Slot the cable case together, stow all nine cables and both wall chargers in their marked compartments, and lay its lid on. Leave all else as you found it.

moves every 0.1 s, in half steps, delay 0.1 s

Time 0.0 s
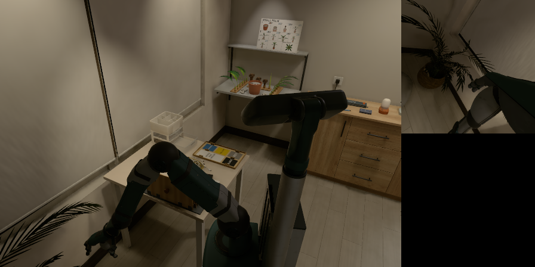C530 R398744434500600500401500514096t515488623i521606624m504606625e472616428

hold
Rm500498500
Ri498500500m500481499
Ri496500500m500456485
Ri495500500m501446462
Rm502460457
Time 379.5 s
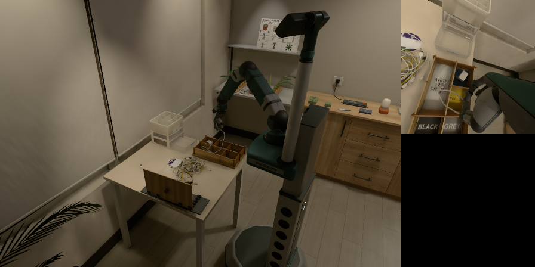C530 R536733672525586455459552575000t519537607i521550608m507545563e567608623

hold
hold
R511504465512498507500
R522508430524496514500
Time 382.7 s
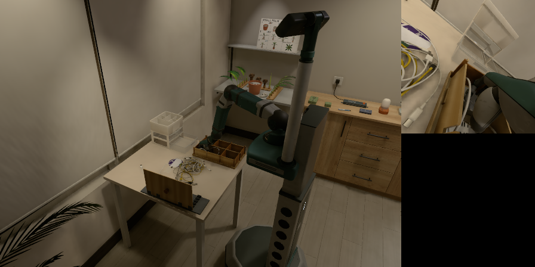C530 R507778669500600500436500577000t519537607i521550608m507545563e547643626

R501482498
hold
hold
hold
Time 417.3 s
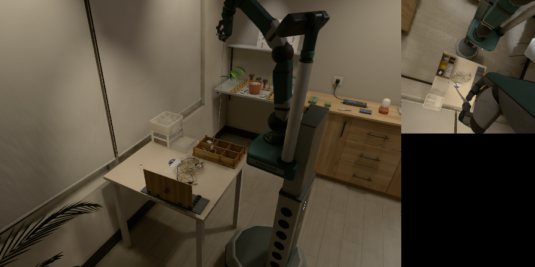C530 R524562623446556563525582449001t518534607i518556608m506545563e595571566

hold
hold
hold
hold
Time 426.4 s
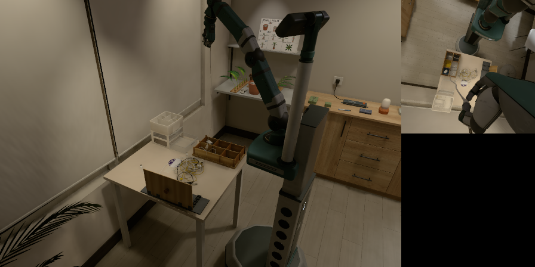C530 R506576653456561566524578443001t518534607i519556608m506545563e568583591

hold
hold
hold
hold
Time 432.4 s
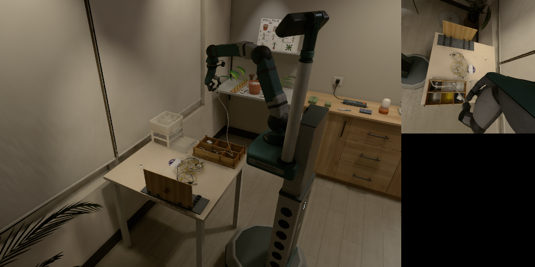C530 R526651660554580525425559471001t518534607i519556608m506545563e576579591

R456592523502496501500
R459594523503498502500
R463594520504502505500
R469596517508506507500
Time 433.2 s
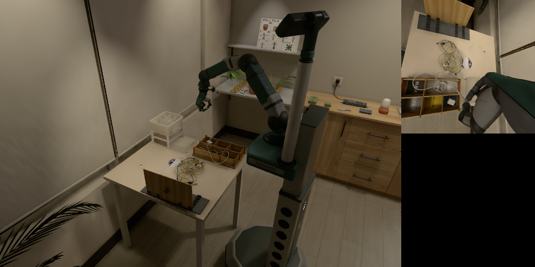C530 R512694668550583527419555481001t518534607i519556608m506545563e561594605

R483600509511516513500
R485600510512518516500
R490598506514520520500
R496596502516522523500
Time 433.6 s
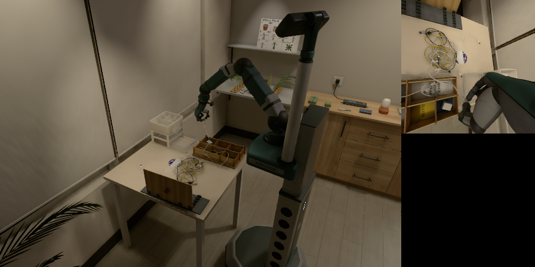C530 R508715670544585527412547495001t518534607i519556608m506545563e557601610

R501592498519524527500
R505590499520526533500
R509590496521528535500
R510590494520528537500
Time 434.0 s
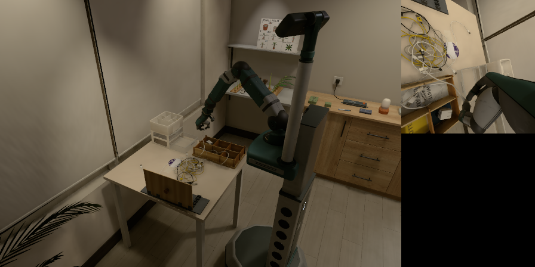C530 R509734670531590532405527517001t518534607i519556608m506545563e555606614

R511590493519526539500
R510584494517522535500
R507578495513516526500
R506570497507510516500
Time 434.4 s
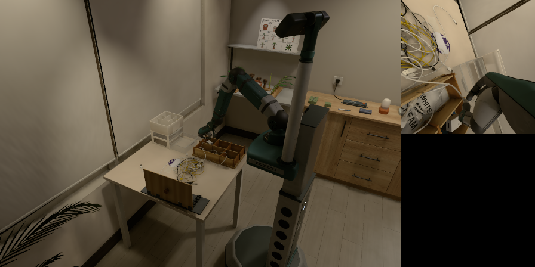C530 R510749669517591537406504533001t518534607i519556608m506545563e552615618

R503564499504504509500
R501560498
R500560500
R500560500500500500500
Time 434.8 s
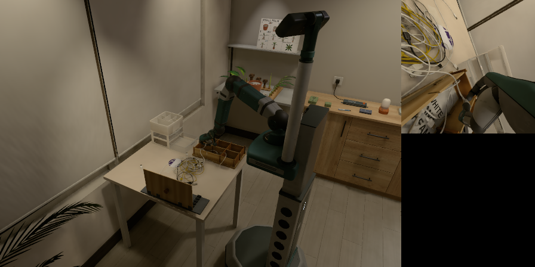C530 R511764669513591539407499536001t518534607i518556608m506545563e548630623

R500558500
R500554500
R501536498
hold
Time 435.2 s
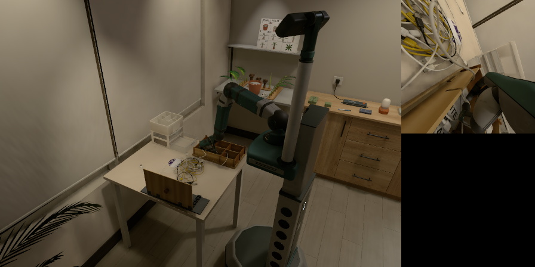C530 R511774669514591538407499536001t518534607i518556608m506545563e547639625

hold
hold
hold
hold
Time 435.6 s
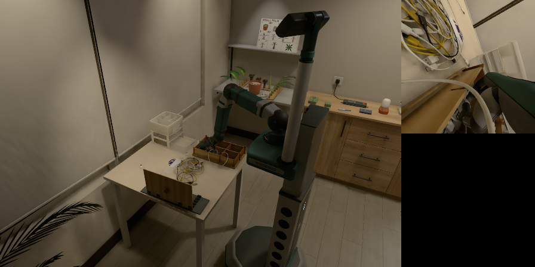C530 R511775669513591539407498536001t518534607i518556608m506545563e546640625

hold
hold
Rt499498501i499505503
Rt498497502i499504501
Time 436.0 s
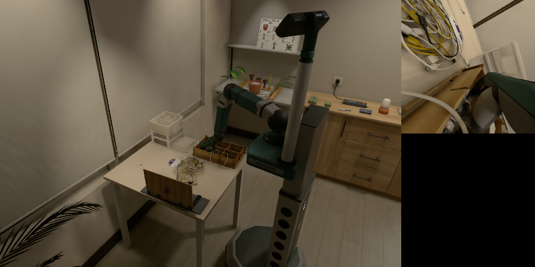C530 R511775669513591539407498536001t518534607i518556608m506545563e546640625

Rt496496504i499505503
Rt497497504i501506503
Rt498498504i501504503
Rt498499504i501501502
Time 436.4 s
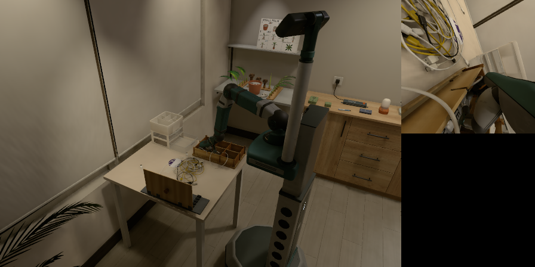C530 R511775669513591539407498536010t514530611i519564612m506545563e546640625

Rt498498503i501498501
Rt498496503i501498501
Rt498494503i501499501
Rt498494503i501500501
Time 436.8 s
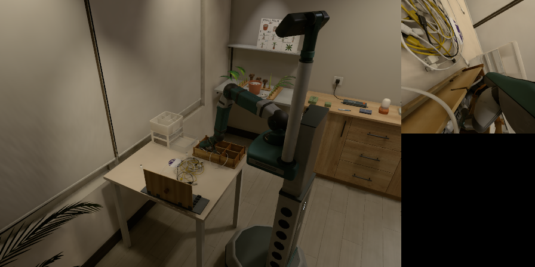C530 R511775669513591539407498536013t512526616i520562614m506545563e546640625

Rt498494503i501500501
Rt499495502i501500501
Rt499497502
R498496499t499498502i500501502
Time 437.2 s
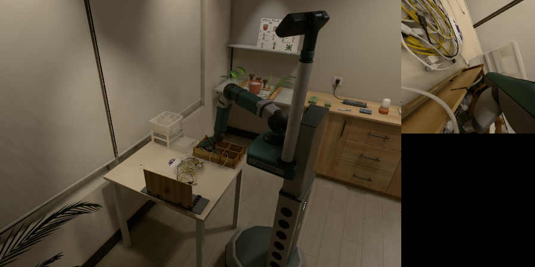C530 R511775669513591539407498536019t510519619i521562615m506545563e546640625

R498492499t498498501
R499486495t497497502i500501502
R496480491500498500500i500502502
R495468485t498497502
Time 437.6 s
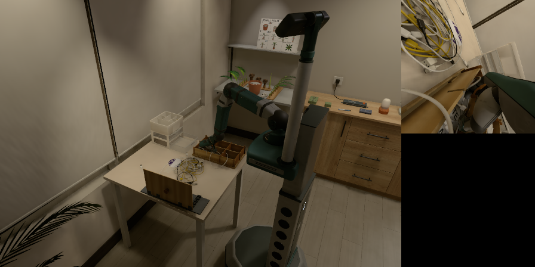C530 R510772668513591539406498535023t507516621i521564618m506545563e546638624

R495456481500496500500t499497502i500502502
R492444477500496500500i500502501
R490436473500494500500t499498501i500503501
R489426468500494500500t499498500i500503501
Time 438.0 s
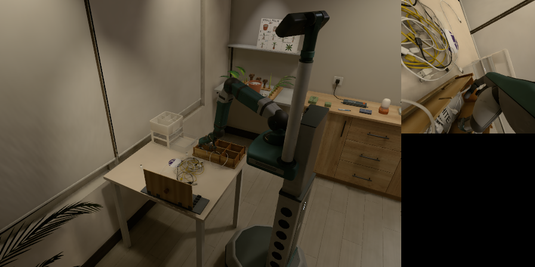C530 R509763664512591539406498533027t506513623i521566620m506545563e546630622

R489418468500494500500t500498500
R494412478i500501501
R503410495495502497500i500501501
R529424517474524494500i500501501
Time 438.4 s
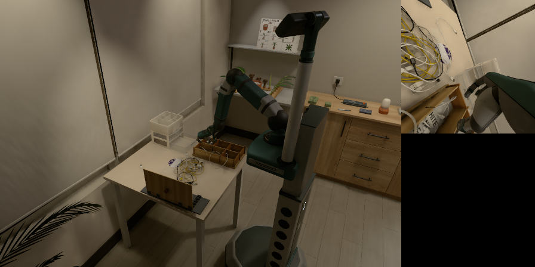C530 R507746659510591540405498530031t506511623i521569621m506545563e549615615

R559444537452548491500i500501501
R584464551436568486500i500501501
R596476558431580483500i500502501
R602484559431586479500i500502501
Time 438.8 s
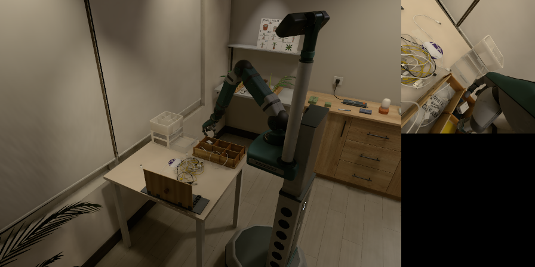C530 R523735666526596493426525563032t506511623i521571622m506545563e561603616

R598488555439582478500i500502501
R567492536461556484500i500502501
R530496515483524493500i500502501
Ri500502501
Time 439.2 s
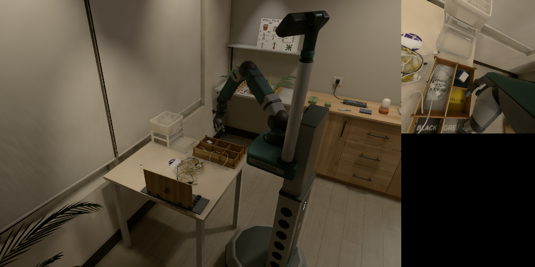C530 R536733672525586455458551575033t506511623i521574624m506545563e567607623

Ri500502501
Ri500502501
Ri500502501
R500502500
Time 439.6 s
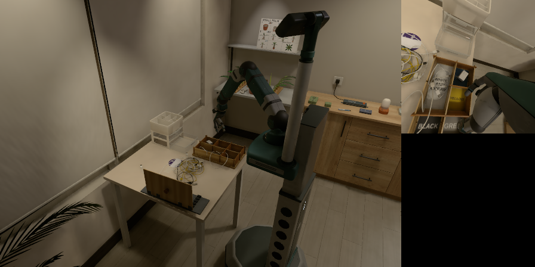C530 R536733672525586455458552575035t506511623i521577625m506545563e567607623

R499502502
hold
hold
hold
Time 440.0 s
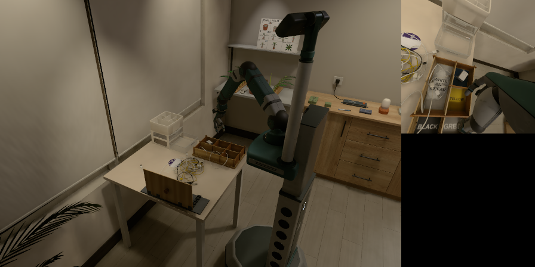C530 R536733672525586455458552575035t506511623i521577625m506545563e567608624

R485522466515474506500t504498499i496506495m500499512
R472546433531450511500t508502494i495500482
R465558413541436512500t509505485
R464558414543436513500t506505485i499495489
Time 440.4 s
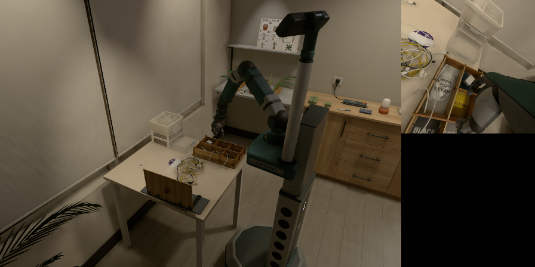C530 R532741662529593479435536567031t513514616i516577610m506544574e563606619

R464560414544436512500t503507490i500499497
R463560412543438509500t501506496i500497500
R464560410545438510500i500498499m500500499
R466562411548438509500i501496500m500499500
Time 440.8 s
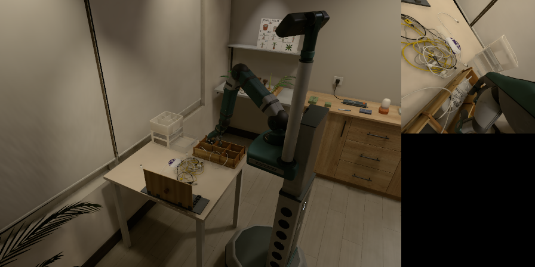C530 R525753647523595521409513539023t516521606i516574607m506544574e552611616

R467566414550440510500t500499500i500498500
R470568420547446511500t500502499i500496499m500500498
R478568450533464507500t500498500i500499500m500501500
R489568482519484504500t500502499i500496499m500500499
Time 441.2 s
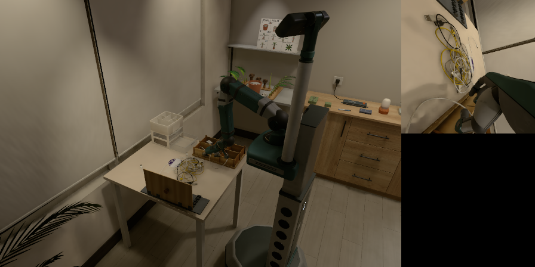C530 R519764634505585552400501508020t516522606i517570607m506543573e540626614

R496564507t500501500i500499500m500500501
R498556515502502501500t500504500i500497500m500500499
R497546517t501500501i500502501m500500501
R500538516500504500500
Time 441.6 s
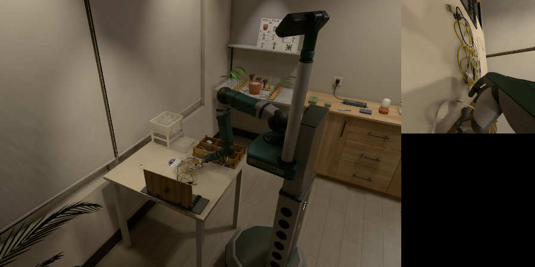C530 R518776636503583556400499505017t516524606i517568607m506544573e536642615

R500522512t500499500
hold
R500500500
Ri499501500
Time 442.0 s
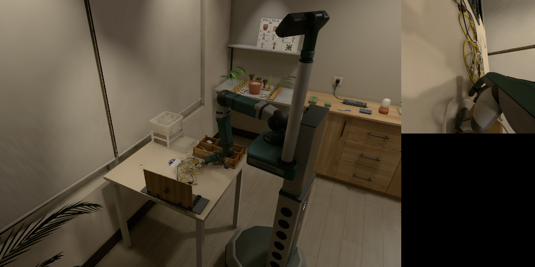C530 R518780638503583556400499507019t517523606i517570607m506544574e537647617

hold
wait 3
R500498500
hold
hold
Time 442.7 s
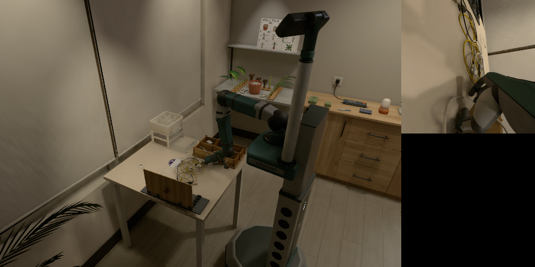C530 R518780638503583556400500507019t517523606i517571607m506544574e537647617

hold
Rt501505500i501495500
hold
Ri501495500
Ri500495500
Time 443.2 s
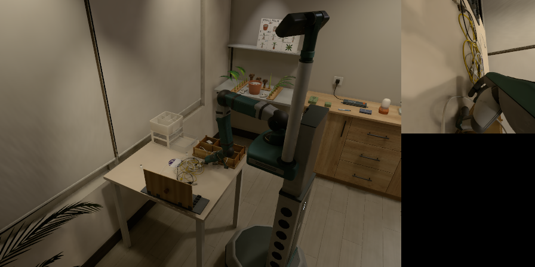C530 R518780638503583556400500507014t517527606i517567608m506544574e537647617

Rt500501500i500495500
Rt500502500i500495500
Rt500503500i501495500
Rt500504500i501495500
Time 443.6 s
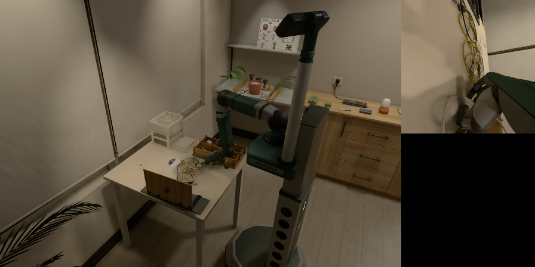C530 R518780638503583556400500507008t518530606i518561608m506544574e537647617

Rt500504500i500495500
Rt500503500i500495500
Rt500503500i500495500
Rt500503500i501495500
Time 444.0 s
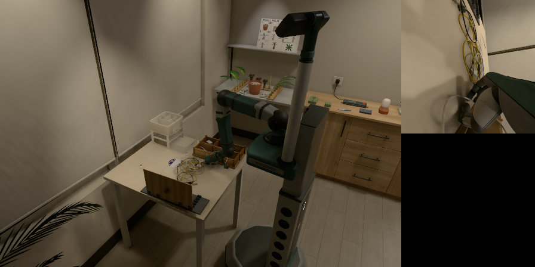C530 R518780638503583556400500507001t517534606i519556608m506544574e537647617

Rt500503500i501495499
Rt500498500i501495499
Rt500500499i500499499
Rt500504498i500497498m500500498
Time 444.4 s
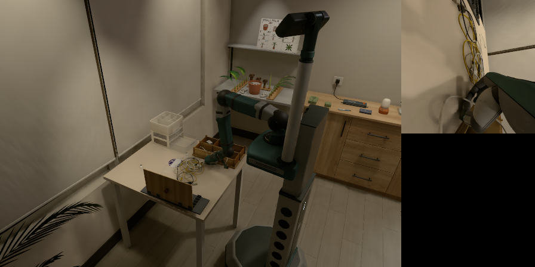C530 R518780638503583556400500507000t517535606i520549607m506544574e537647617

Rt501509496i501494496m500500497
Rt502511495i502492495m500500497
Rm500500497
Rt501510496i501492495m500500497
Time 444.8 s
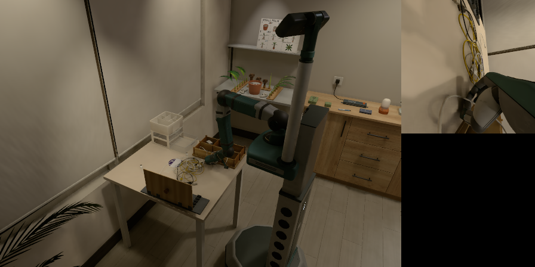C530 R518780638503583556400500507000t518539605i520548606m507544571e537647617

Ri502492495m500500497
Rm500500497
Ri502491494m500500497
Rm500500497
Rt502510495m500500497
hold
R500498500m500501498
R500492500
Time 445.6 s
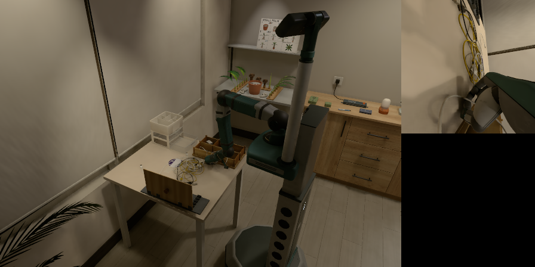C530 R518780638503583556400500507000t517539606i520548607m507544564e537647617

R500480500
R500468500
R500450500
R500430500
